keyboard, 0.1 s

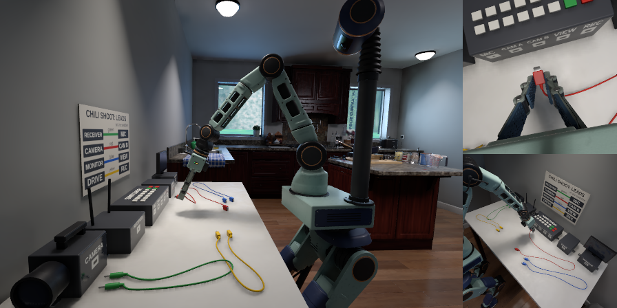R -201 266 946, -40 92 -1, -8 -2 100, 20. Base. Camera 352, 0 10 100, 100 -2 0

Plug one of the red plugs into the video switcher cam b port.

> a3 f4 w2 x8
